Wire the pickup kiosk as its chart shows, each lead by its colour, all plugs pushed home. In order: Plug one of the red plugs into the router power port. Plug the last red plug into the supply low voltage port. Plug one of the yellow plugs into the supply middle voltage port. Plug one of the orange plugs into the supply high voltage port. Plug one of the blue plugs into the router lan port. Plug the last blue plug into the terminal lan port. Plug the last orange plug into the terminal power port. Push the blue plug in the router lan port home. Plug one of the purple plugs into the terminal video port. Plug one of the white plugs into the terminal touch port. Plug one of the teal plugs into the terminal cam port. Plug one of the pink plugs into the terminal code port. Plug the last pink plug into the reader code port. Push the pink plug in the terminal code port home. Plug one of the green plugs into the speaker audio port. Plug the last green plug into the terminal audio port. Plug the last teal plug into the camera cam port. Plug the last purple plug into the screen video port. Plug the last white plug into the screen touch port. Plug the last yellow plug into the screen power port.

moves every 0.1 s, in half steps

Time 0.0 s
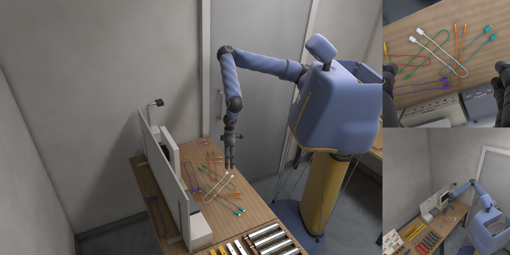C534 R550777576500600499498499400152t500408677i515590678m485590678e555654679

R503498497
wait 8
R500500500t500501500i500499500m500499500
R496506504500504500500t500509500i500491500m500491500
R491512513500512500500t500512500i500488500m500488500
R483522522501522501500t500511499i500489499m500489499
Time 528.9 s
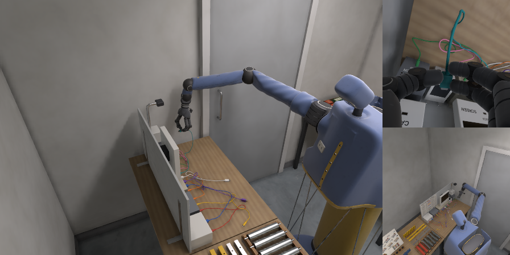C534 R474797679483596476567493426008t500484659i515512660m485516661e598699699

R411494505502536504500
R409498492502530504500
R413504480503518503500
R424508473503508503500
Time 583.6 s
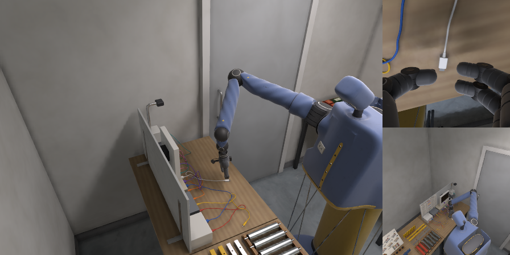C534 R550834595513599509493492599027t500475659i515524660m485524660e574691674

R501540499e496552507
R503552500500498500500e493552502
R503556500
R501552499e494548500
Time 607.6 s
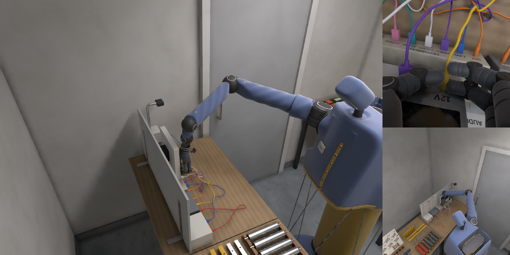C534 R478811582485599499550507413002t500486658i515510659m485511660e562696658

R501496499
hold
hold
hold
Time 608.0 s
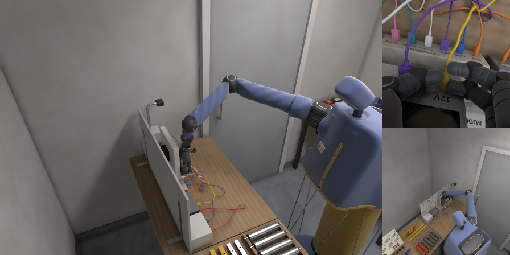C534 R478811582485599499550507413002t500486658i515510659m485510660e563696659

hold
hold
R500494497t500515490i500490494m500486492
R503494497t500506495i500499498m500496496
Rt500493500i500510501m500509499
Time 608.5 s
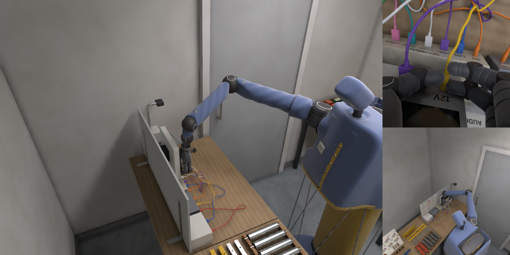C534 R478811582485599499550507413003t500486658i515511659m485511660e563696659

Rt500488502i500514502m500513500
Rt500486503i500514502m500515501
R504494498t500493500i500507501m500508501
R510482504t500496499i500502500
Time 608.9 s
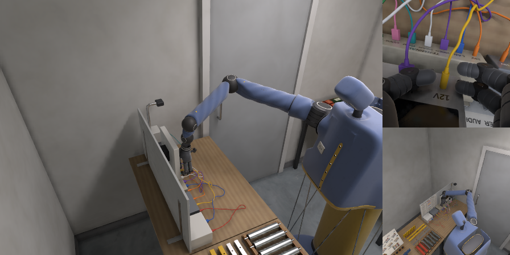C534 R478810581484599499550507413029t500474660i515525660m485525660e563695659

R523470510t500499499
R558470526t500501500
R589480542500502497500t500501500
R605490551498506496500e559504581
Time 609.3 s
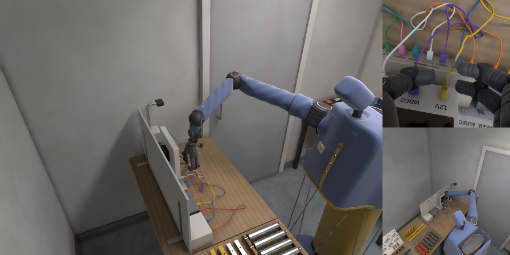C534 R489805587484599499549507413029t500474659i515525660m485525660e570694669

R608496554497508494500e563506579
R600494562497510492500e567506578
R589486571497510492500
R570476578497510492500
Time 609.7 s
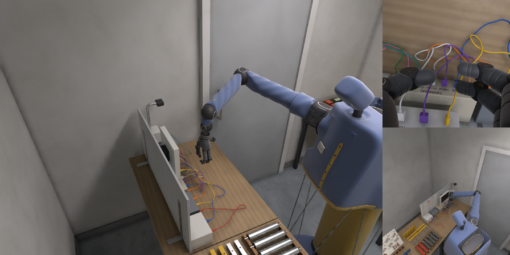C534 R512803603488599497542503409029t500474659i515525660m485525660e585695687

R553472578495508493500
R532476560497506494500e551492542
R519484539e529476519
R508490515
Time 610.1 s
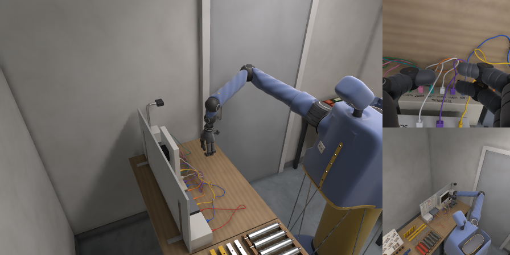C534 R518799614490599496539500408029t500474659i515525660m485525660e596693696

R504494504501502499500
hold
R501496499
hold
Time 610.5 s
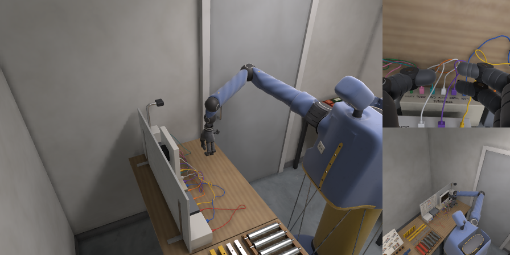C534 R518799615491600496538500408029t500474659i515525660m485525660e597692697

hold
hold
hold
hold
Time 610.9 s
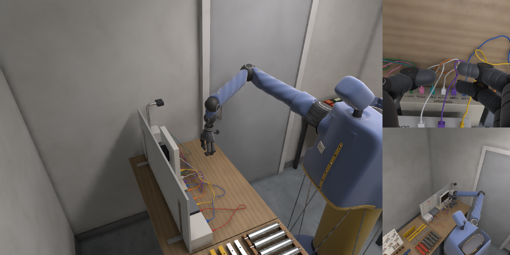C534 R518799615491600496538500408029t500474659i515525660m485525660e597692697

hold
hold
hold
hold
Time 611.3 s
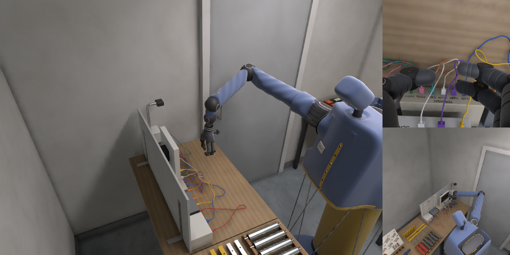C534 R518799615491600496538500408029t500474659i515525660m485525660e597692697

done
